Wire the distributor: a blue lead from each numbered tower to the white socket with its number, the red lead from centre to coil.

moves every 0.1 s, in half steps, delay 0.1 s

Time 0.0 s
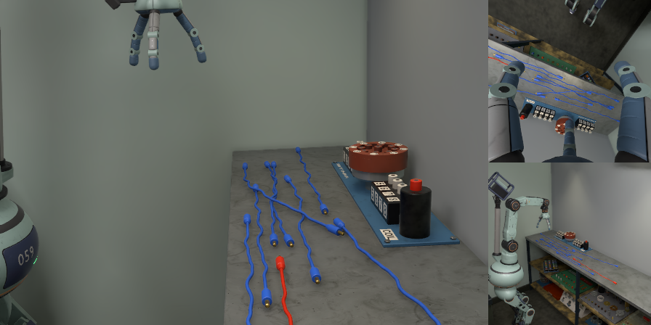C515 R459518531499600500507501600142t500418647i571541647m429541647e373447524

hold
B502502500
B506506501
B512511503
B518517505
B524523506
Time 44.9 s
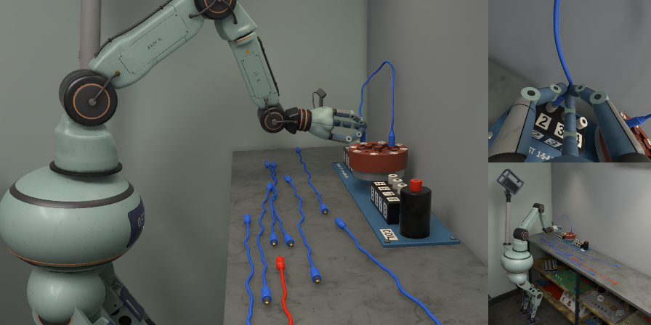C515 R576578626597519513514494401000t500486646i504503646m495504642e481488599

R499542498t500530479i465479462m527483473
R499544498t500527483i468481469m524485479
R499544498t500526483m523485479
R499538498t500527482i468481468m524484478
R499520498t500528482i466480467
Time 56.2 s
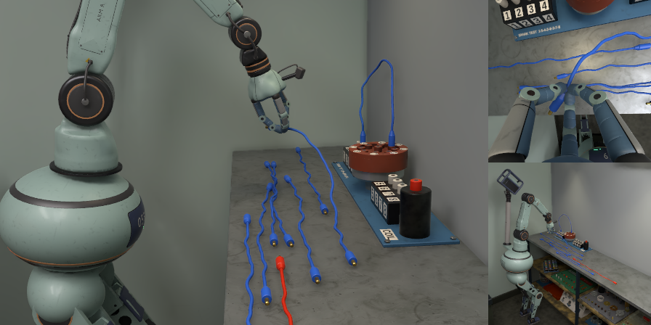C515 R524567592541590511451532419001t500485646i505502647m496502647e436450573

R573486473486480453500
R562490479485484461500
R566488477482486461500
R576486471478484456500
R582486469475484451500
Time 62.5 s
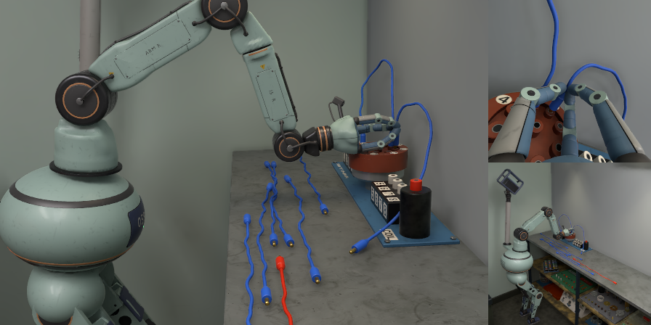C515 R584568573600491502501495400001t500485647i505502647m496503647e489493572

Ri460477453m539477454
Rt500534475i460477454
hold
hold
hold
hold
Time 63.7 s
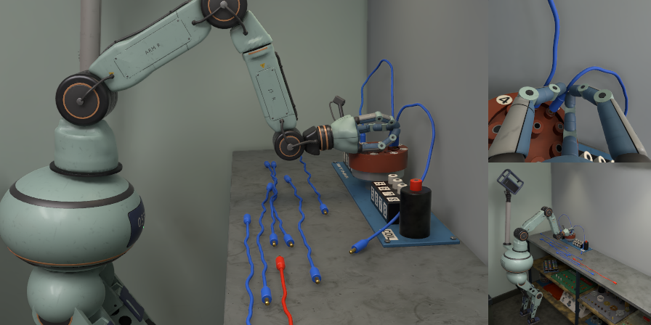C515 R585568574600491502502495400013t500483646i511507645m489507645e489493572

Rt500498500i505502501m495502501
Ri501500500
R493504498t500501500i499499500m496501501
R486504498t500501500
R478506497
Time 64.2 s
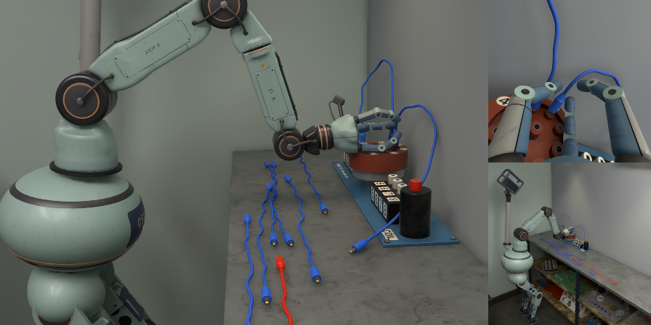C515 R584567574600491502502494400025t500479647i519511646m484510646e489492572

R470508498
R476508498m495501501
R484508500
Rm493500501
hold
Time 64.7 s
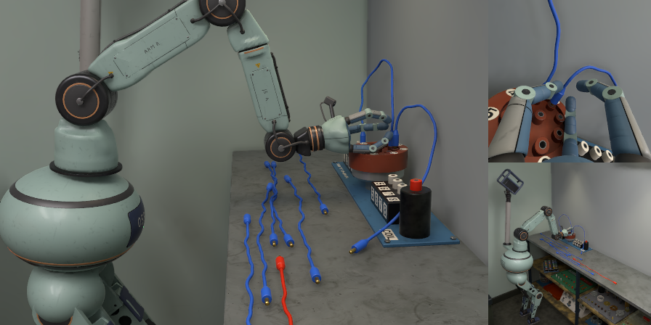C515 R579568574600490502502494400024t500479647i518510646m485511646e488491572

Rm492500501
hold
Rm491499501
hold
Rm490499501
R497506500502500506500m490499502
R497506500503500513500
R498502501502500522500
R500500503499502528500
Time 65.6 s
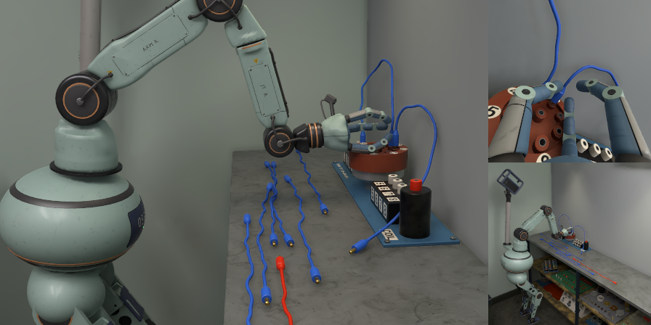C515 R579568574600499503503494400027t500479647i518510646m479510647e485487571

R500496503501502530500
R500494503502500529500m500501500
R500494503502500522500m506501499
R500496500500500513500m507501499
hold
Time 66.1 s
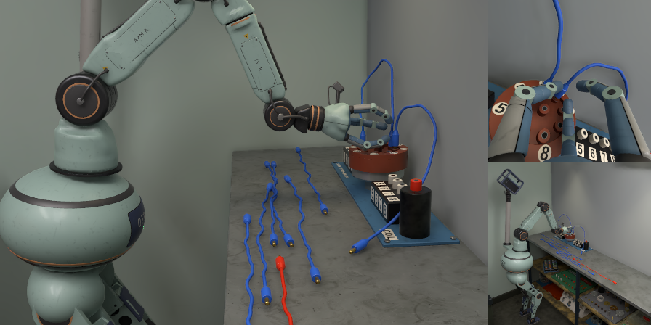C515 R579568574598521502503495400027t500479647i518510646m479511647e478477572

R500500500500500503500
hold
hold
hold
R506502501
R513504500
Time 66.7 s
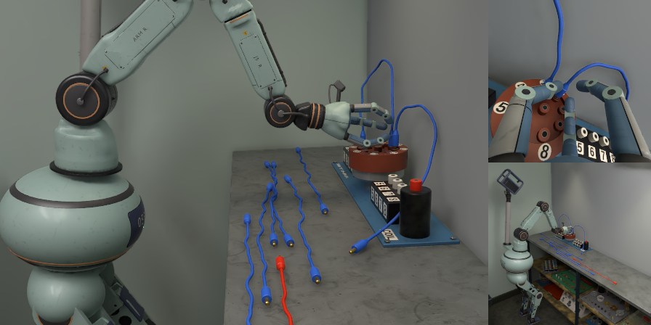C515 R579568574598522502503495400026t500479647i518510646m482511647e478477572

R521506501
R524506502
R521506501
R514504499
R507502499
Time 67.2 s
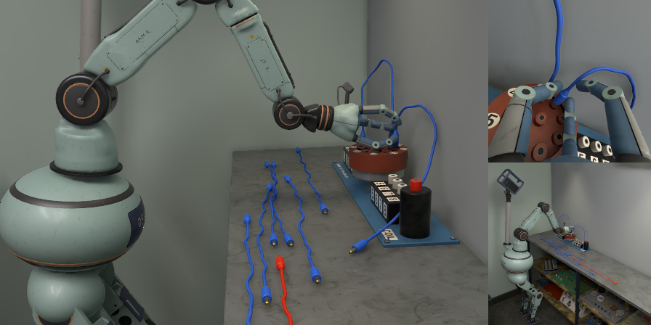C515 R585569574598522502503495400026t500479647i518510646m482511647e480479572

hold
hold
Rt500505500i496498500m505497499
hold
Rt500505500i496498500m505497500
Rt500505500i496498500m499500500
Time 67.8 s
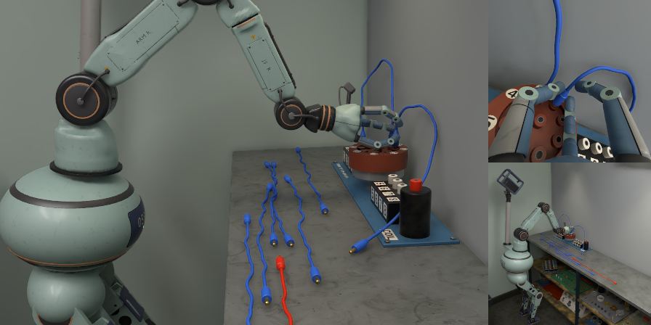C515 R585569574598522502503495400018t500484647i515509647m485509647e480480572

Rt500500499i496498500
Rt500499499i496497500
Rt500499500i495497500
Ri495497500
Ri494497499
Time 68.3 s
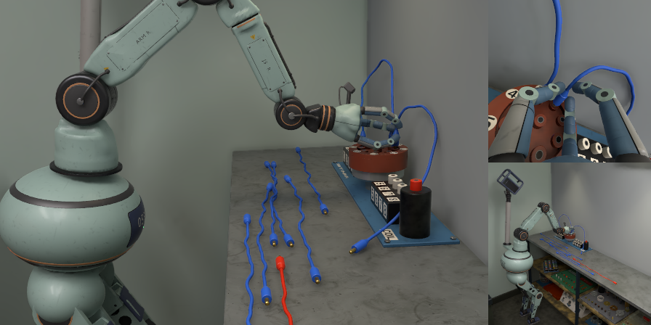C515 R585569574598522502503495400016t500484647i510506648m484510647e480480572

Ri494496499
Ri494496499
Ri494496499
Rt500500499i493495499
Rt500508496i490493493m508495496
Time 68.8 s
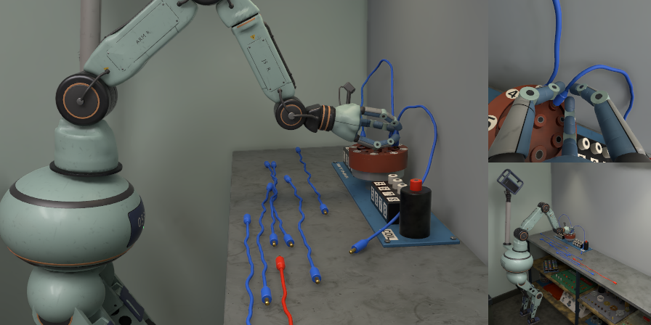C515 R585569574598522502503495400013t500483647i506504649m484510647e480480572

Rt500519490i477486481m522487487
Rt500528484i468481468m531482477
Rt500531479i464478460m530481472
Rt500533476i461477454m529481470
Rm528481471
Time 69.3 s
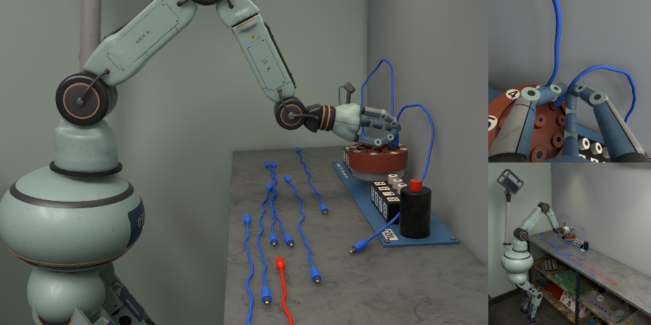C515 R585569574598522502503495400001t500487645i504503647m496506641e480480572

hold
hold
R502522499
R502540499
R500548500
R500556500
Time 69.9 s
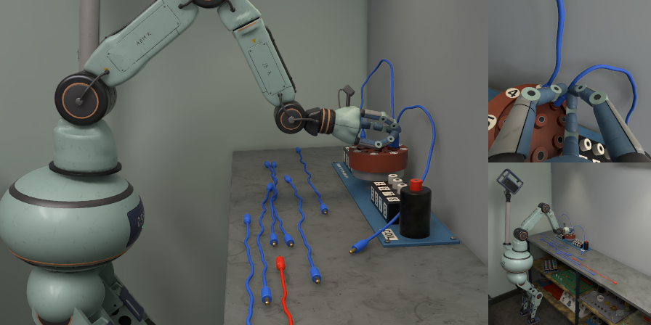C515 R585571574598519502503495400001t500487645i504503647m497506641e483482572

R504550499
R504544499
R504528499
R504514499
R504510499
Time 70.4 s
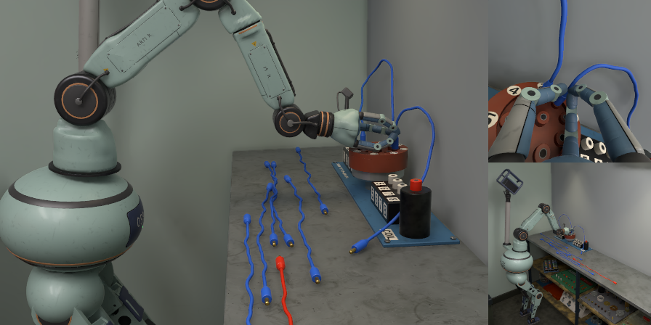C515 R584571574598520502503495400001t500487645i504503647m496506641e482482572

hold
hold
R504518499
R504524499
R504534499
R504542499
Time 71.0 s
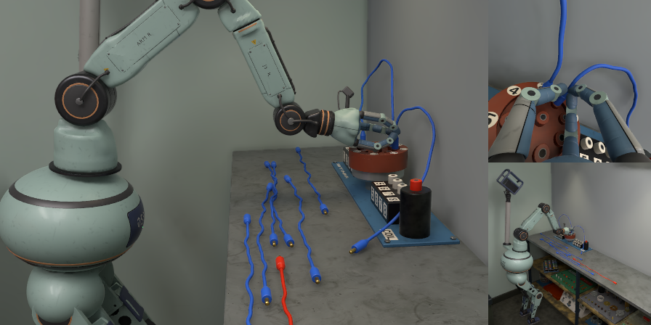C515 R584571574598520502503495400001t500487645i504503647m497506641e483482572

R504550499
R504558499
R504558499
R504552499t500532477
R506530498m524480472
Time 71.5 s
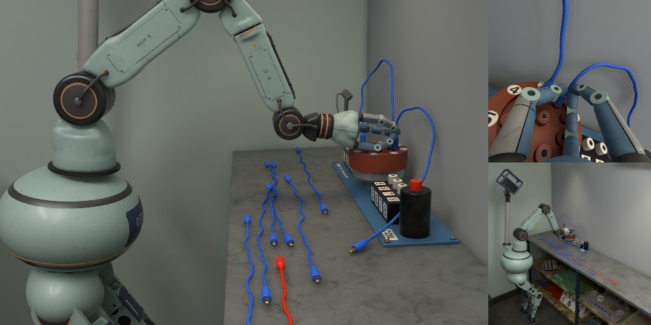C515 R584572574598518502503495400002t500488645i507504648m499507641e484484572

R506508498
R506506498
R506508498498500504500
R504508499
hold
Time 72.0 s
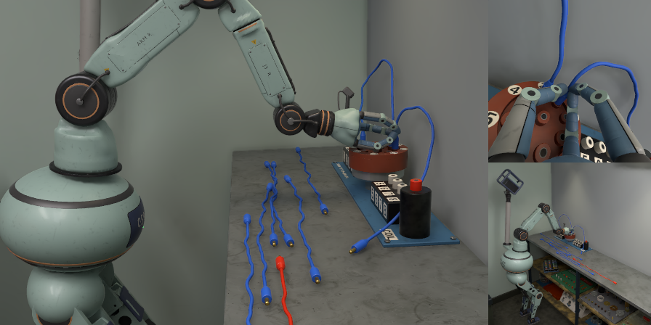C515 R584572574598521502503495400001t500488645i507503647m499506641e482482572

Ri459477455m524482473
R504504499t500523485i468482469m517486483
R504502499t500506496i490495490m499497498
R504502499t500493501i509506499m486505505
R503500498t500491502i512507499m484506505
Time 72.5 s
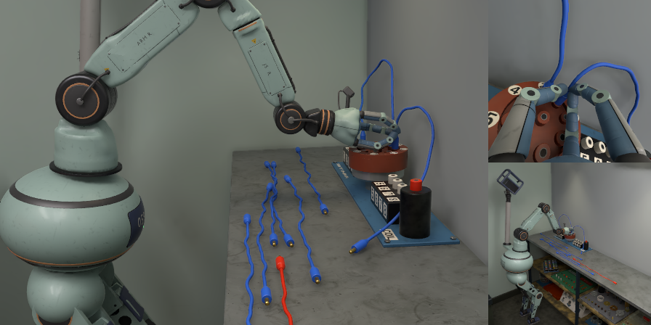C515 R585572574598522502503495400005t500487644i507506646m497508641e482481572

R493498498t500491503i514506501m485505506
R482494499i509504501m488502504
R469492496498500501500t500499501i502501501m491500503
R460488491495500504500m493499501
R457490478491502512500t500501499m500499499
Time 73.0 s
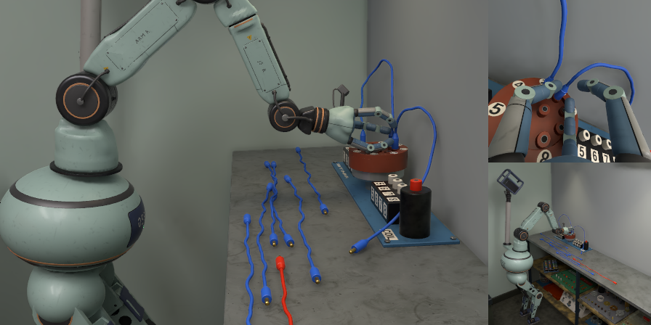C515 R579569573597523502504493400029t500478647i519511647m479511648e478477571

R459494464486502518500t500501499m503499499
R469500451480500526500
R479504440476500531500
R485506438476500534500
R486508440477500533500m501500500
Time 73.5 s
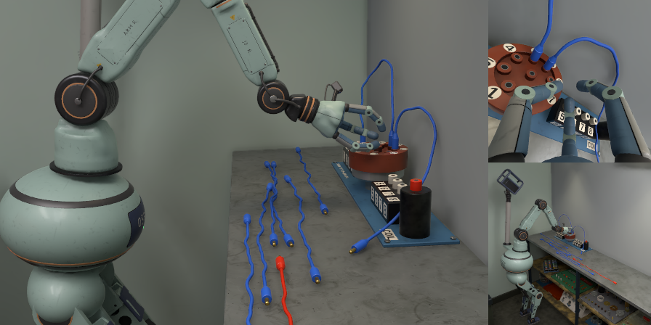C515 R570570560589546495507476403026t500479646i518511647m482510647e468467567

R488508439479498534500
R487508434478496537500
R487508434478496537500
R487508434480494536500
R488508433483492536500
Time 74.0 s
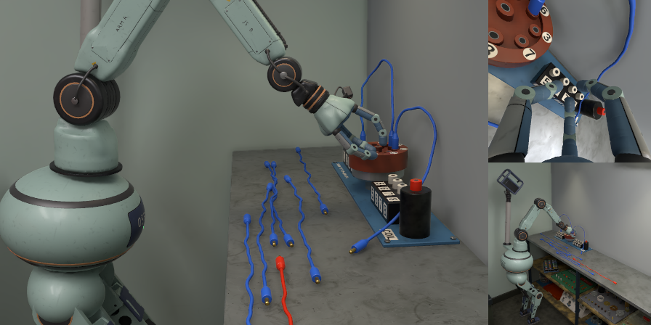C515 R566573542569571487521463410025t500479646i518511647m482510647e464465562

R487508431484492538500
R487510434488492537500
R487510434490492536500
R488510433491490537500
R488510433494490538500
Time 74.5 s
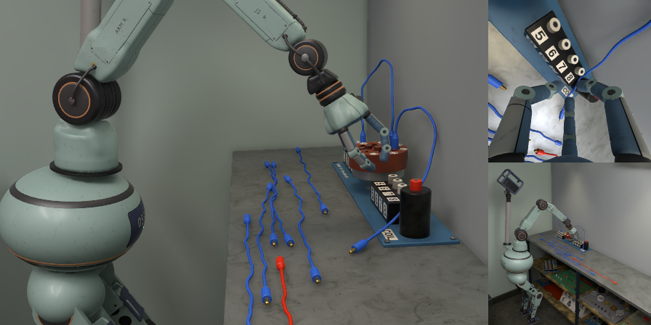C515 R561576524543589483542464417025t500479646i518511647m482510647e468468556

R487510434496490536500
R487510434496488536500
R488510436497488535500
R490510439500490533500
R489512437503490533500
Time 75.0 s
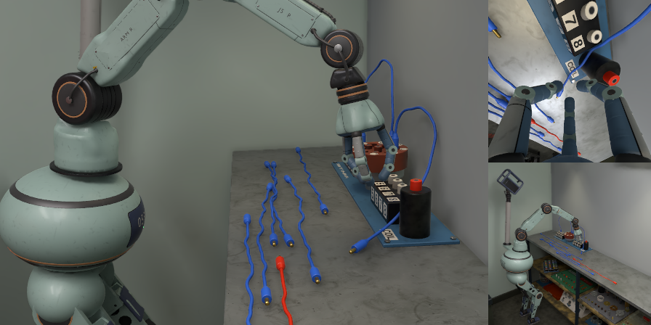C515 R557579506513598485560480423025t500479646i518511647m482510647e476479546

R488514436505488532500
R487520441505488526500
R490526452504492522500
R494530469504494515500
R498532484502496509500
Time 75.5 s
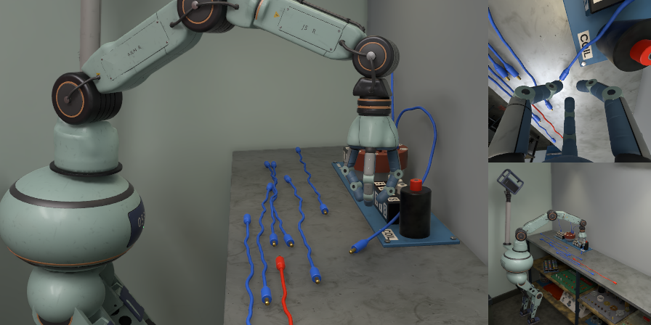C515 R553584493491599491569499428025t500479646i518511647m482510647e484496536

R499526493
R499518498
R500510500
hold
hold
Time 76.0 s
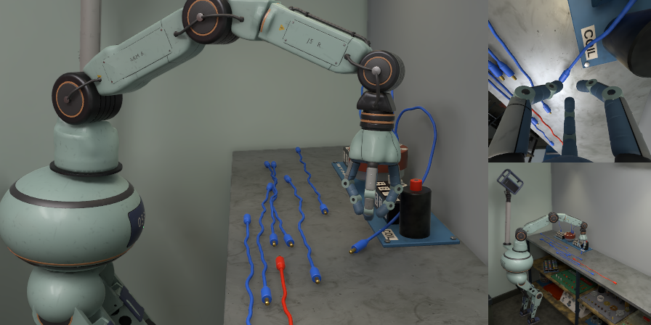C515 R553589492490599490570500429025t500479646i518511647m482510647e486499535

hold
R498506501500500497500
R500516503503500495500
R499528506509502493500
R499540506511502491500
R499544506510500490500
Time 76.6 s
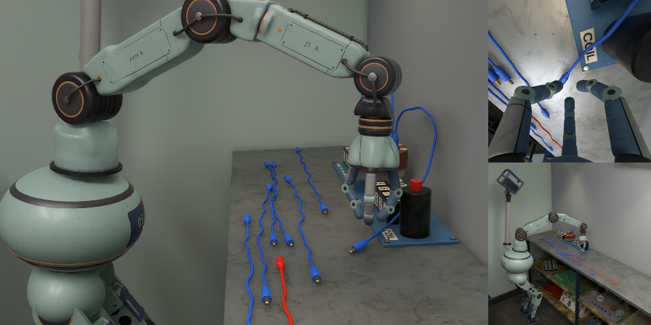C515 R553593493494600495569500428025t500479646i518511647m482510647e485499534

R501542504508500491500
R500534503505500494500
R500524500
R500516500
R500508500
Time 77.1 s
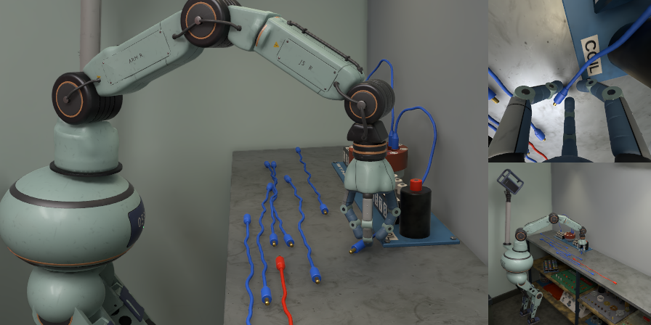C515 R553602494500600499569500428025t500479646i518511647m482510647e485501532

hold
hold
Rt500504500i495497500m505497500
hold
Rt500504500i495497500m505497500
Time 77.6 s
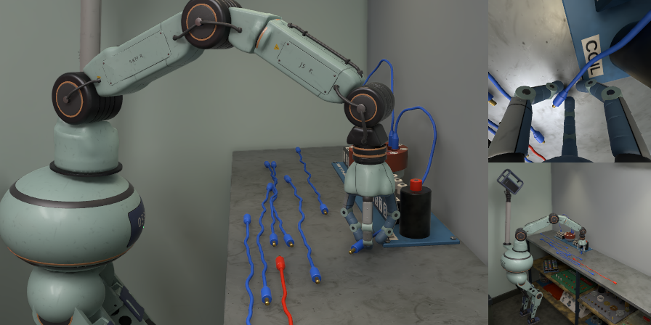C515 R553603494500600499569500428019t500482646i515509647m485508647e485501532

Rt500505500i495497499m505497499
Rt500499500i495497499m501500499
Rt500499500i495497500
hold
Ri496498500
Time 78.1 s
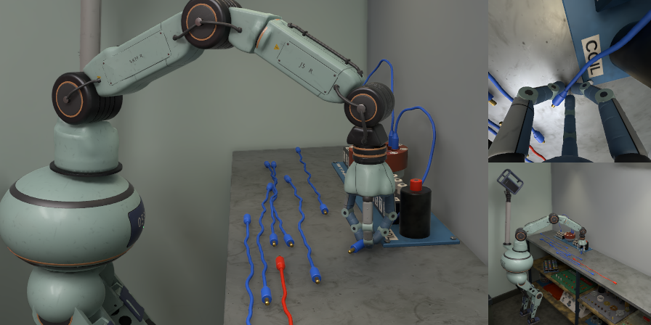C515 R553603494500600499569500428013t500482647i509505647m487508646e485501532

Ri495497500
Ri495497500
Ri495497500
Ri495497499m499500500
Rt500514493i483490487m516490491
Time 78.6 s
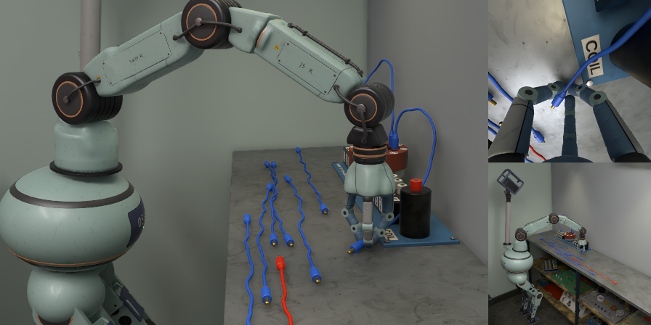C515 R553603494500600499569500428009t500482647i504502648m487508646e485501532

Rt500527484i470482470m530482476
Rt500535475i462478454m537479463
Rt500529481i466480463m529483473
Rt500529480i466480462
Rt500530480i465479461
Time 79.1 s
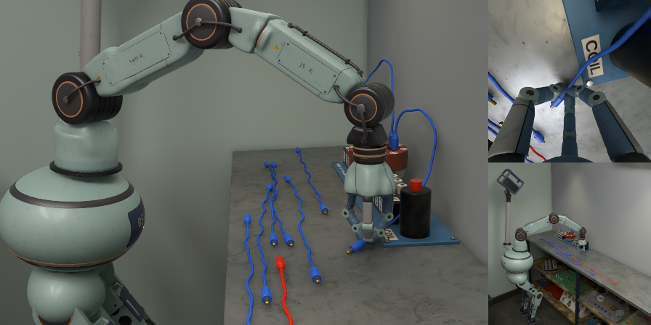C515 R553603494500600499569500428000t500486645i502502646m494503642e485501532

Rt500530479i465479460m529483472
Rt500531478i464479458m530483471
R500492500i463478457m530482470
R500482500t500532477i463478456m531482469
R500466500
R500452500
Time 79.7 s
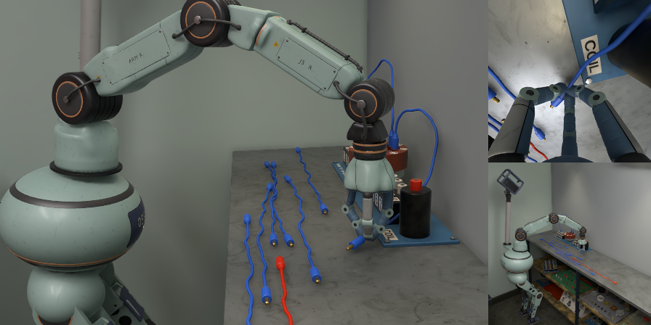C515 R553599494500600499569500428000t500486645i502502646m494503642e485499533

R500440500
R501436504499502498500
R503434513495508494500
R504438522491516489500
R507446532491522482500
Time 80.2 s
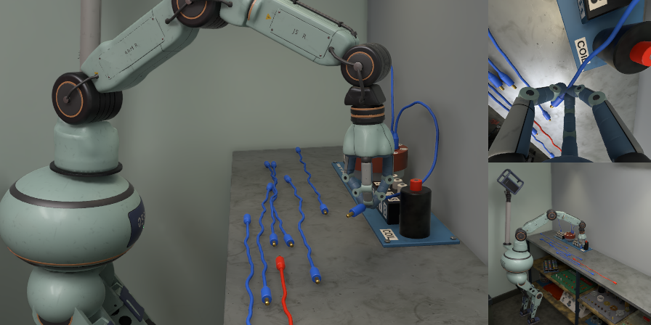C515 R554582496504600495565494424000t500486645i502502646m494503642e480488537

R511454540487526474500
R510462543488526471500
R509468541491524469500
R510472538494520467500
R510474538496518465500
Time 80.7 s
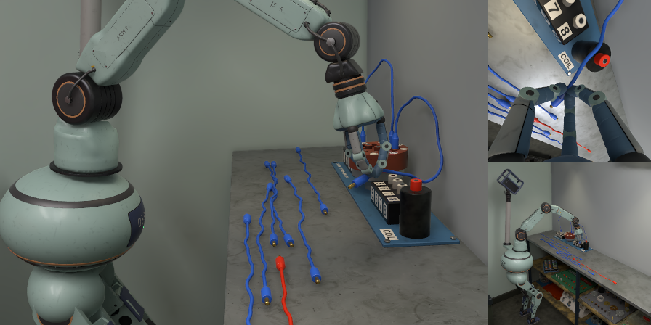C515 R558572506528594482541471414000t500486645i503502646m494503642e469472549

R509478541497518464500
R509480541500516462500
R511482540504514459500
R510484538505512461500
R510488535506508462500
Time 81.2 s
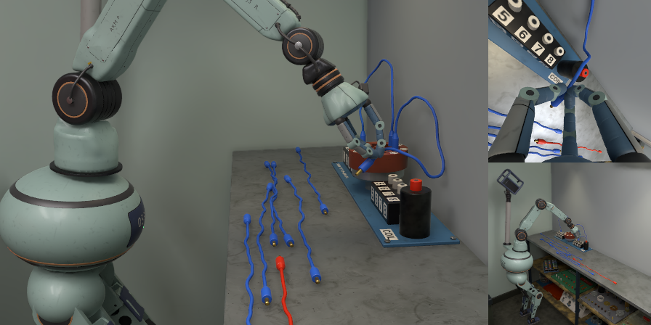C515 R561566517557579476516461409000t500486645i503502646m494503642e461463556

R510490535508506461500
R510494535510504461500
R511496537513502462500
R511498534513500465500
R509500531513500465500
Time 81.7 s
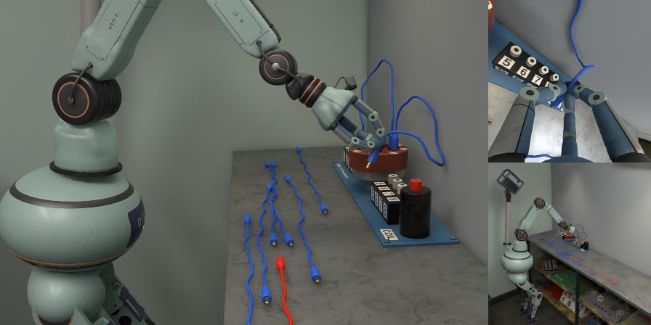C515 R565564526580557480499468405000t500486645i503502646m494503642e461463558

R509500531516498465500
R509502531517496464500
R509504531517496464500
R511508530517494464500
R514510525517494469500
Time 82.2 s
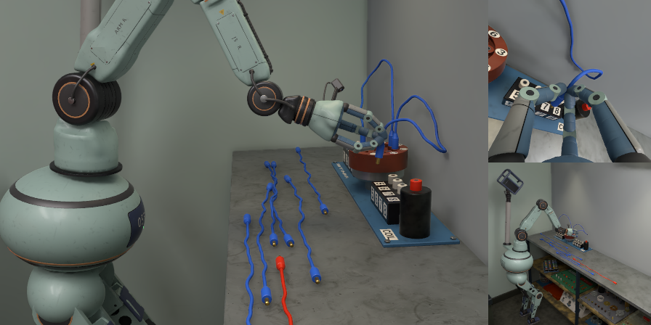C515 R568564535595529489494484401000t500486645i503502646m494503642e469469556

R519514521515494473500
R525520516510494480500
R530526509506496485500
R530528502t500528482i466480464m527485476
R524526499t500523487i472483473m521488484
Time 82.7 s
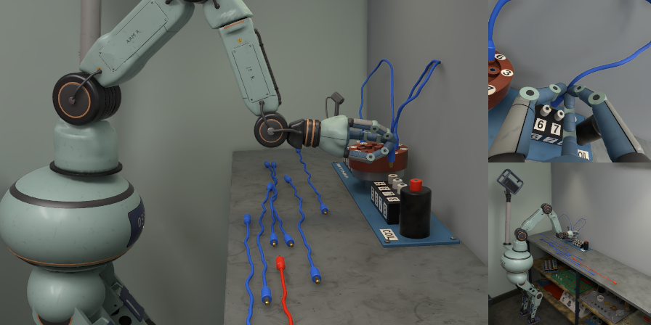C515 R575569539599514495495494400000t500486645i503502646m494503642e479481554

R514518499t500519490i476486479m517491488
R506512501t500519489i475485478m517490487
Rt500520489i474485477m519489486
Rt500521488i474484476m519489485
Ri473484475m520488485
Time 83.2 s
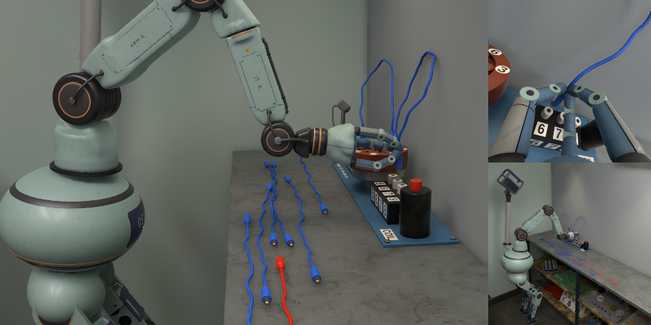C515 R577572539599514495495494400000t500486646i503502647m494503642e482483554

Rt500522487i472483474m521488484
Rt500523487i471483473m522488483
Rt500523486i471483472m522487482
Rt500524485i470482470m523487481
Rt500525485
Rt500526484i469481468m524486479
R496502501500500503500t500526483i468481467m525485478
R494506502501500504500t500527483i467480466m526485478
R496508501t500527482i467480465m526485477
R500510500t500528482i466480464m527484476
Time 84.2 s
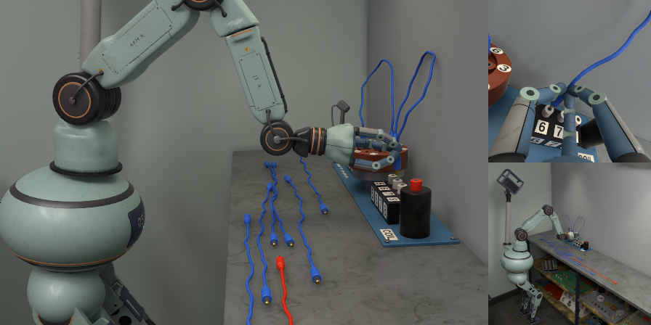C515 R576573539599516495496494400000t500486645i503502647m494503642e481483554

R503512498t500528481i466480463m527484475
R506512498t500529481i465479462m528484474
R504512499t500529480i465479461m529484473
R502512499t500530479i464479459m529483472
R500512500
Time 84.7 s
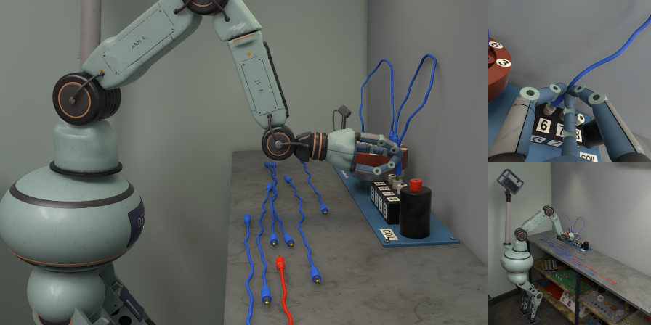C515 R577576539599516495496494400000t500486645i503502647m494503642e483486553

R498514501t500532477i462478455m531482469
hold
hold
R500506500
hold
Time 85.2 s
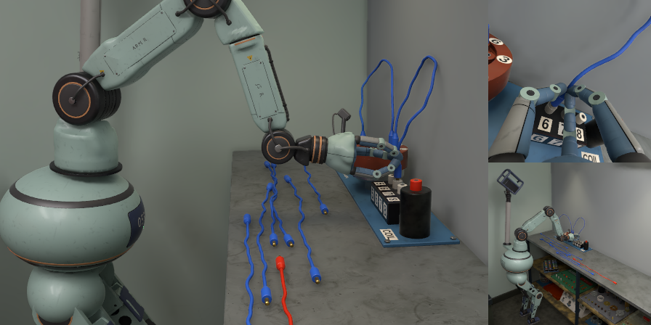C515 R577577539599515495495494400000t500486645i503502646m495503642e484487553

R500508500
R500520500
R500536500
R500546500
R501550502
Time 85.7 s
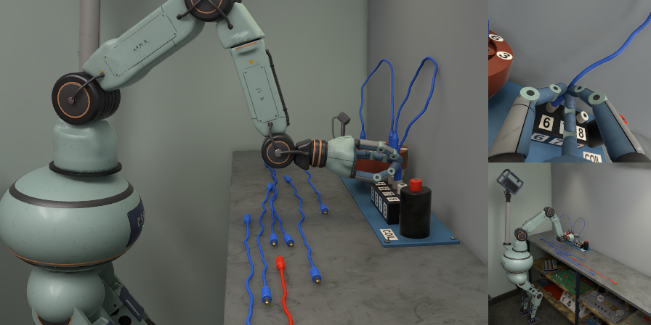C515 R577580539599513495496494400000t500486645i503502646m495504642e486490552

R500548500
R502542499
R502522499
R502502499
R502500499
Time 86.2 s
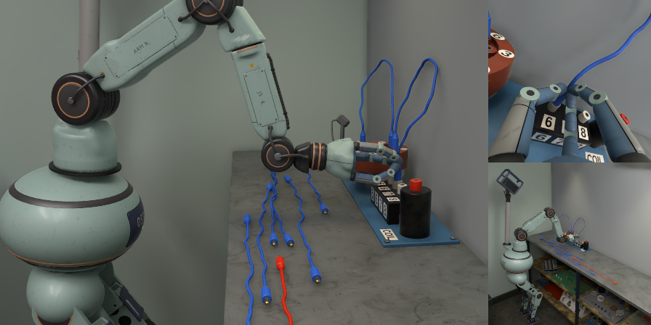C515 R576580539599514495496494400000t500486645i504502647m497504642e485489553

hold
hold
R502502499t500529480i464480460m526483474
R502498499t500516490i480489481m512491489
Rt500500499i504503497m493502502
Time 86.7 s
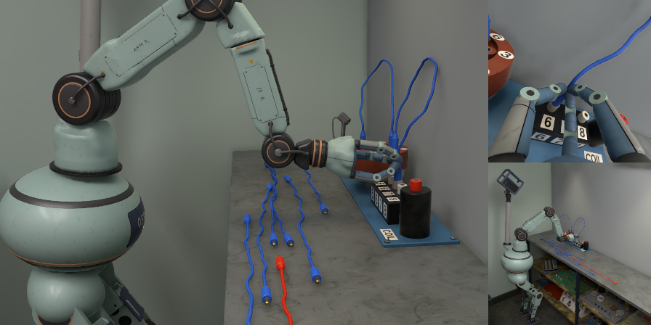C515 R577579539599516495496494400000t500486645i504502647m496504642e485488553

R499500498t500493502i513508500m486506505
R490498497t500492502i515508500
R480494500t500493502i515506501
R464490506501500502500t500498501i506502501
R452490510505502506500i500500501
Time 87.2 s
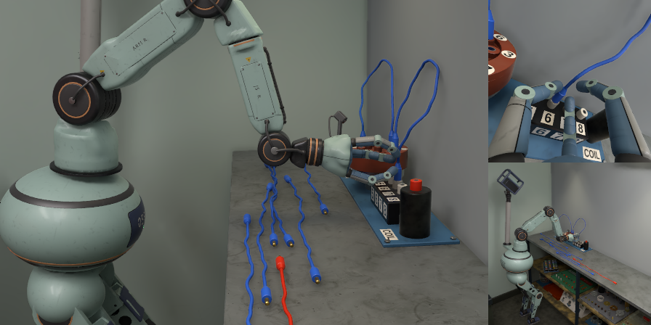C515 R572578539598516495496494400027t500478647i520511646m483510647e483485553

R446490522514504515500t500501500
R447492536523506523500
R451496548529510531500
R456500554535512536500
R460500559538514536500
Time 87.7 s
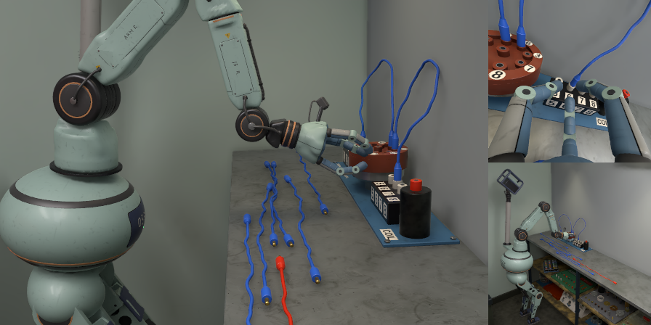C515 R558577550592539494487516402025t500479647i518510647m482510647e471471561

R462500558537516537500
R461502561537518537500
R460502562537522537500
R460502562537524537500
R461502561535524536500
